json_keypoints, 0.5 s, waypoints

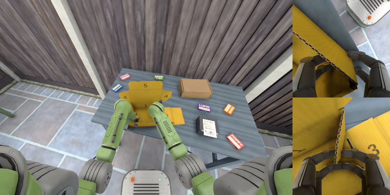R 542 -77 789, 43 -8 -90, -38 -92 -10, 0, tips 19 -9 131, 18 7 128, -18 5 128, -18 -5 128. L 457 102 795, 9 -10 -99, -66 74 -14, 15, tips 19 21 132, 18 -10 126, -18 -27 134, -18 20 133. Base. Head 0 52. Camera 105 0 1553, 62 0 -79, 0 -100 0
{"right": {"points": [490.3, -67.1, 896.6, 545.5, -67.9, 789.6, 537.7, -86.4, 787.6], "thumb": [18.5, -9.1, 130.8], "index": [18.4, 7.0, 127.9], "middle": [-18.4, 5.3, 128.1], "ring": [-18.4, -5.3, 127.9]}, "left": {"points": [446.6, 114.0, 913.9, 445.8, 114.5, 792.6, 469.0, 88.7, 797.4], "thumb": [18.9, 20.7, 132.2], "index": [18.4, -10.3, 126.4], "middle": [-18.4, -27.2, 134.3], "ring": [-18.4, 19.8, 132.7]}, "base": [0.0, 0.0, 0.000], "head": [-0.001, 0.908]}

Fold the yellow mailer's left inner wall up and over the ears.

{"right": {"points": [488.9, -68.7, 893.2, 544.5, -65.5, 785.9, 533.5, -92.2, 783.3], "thumb": [18.5, -13.7, 130.4], "index": [18.4, 11.9, 128.6], "middle": [-18.4, 11.6, 129.0], "ring": [-18.4, -10.5, 128.8]}, "left": {"points": [449.2, 115.0, 914.9, 449.4, 114.3, 793.8, 470.8, 91.1, 798.2], "thumb": [18.8, 18.2, 130.9], "index": [18.4, -11.0, 126.8], "middle": [-18.4, -8.8, 126.2], "ring": [-18.4, 8.3, 126.7]}, "base": [0.0, 0.1, 0.000]}
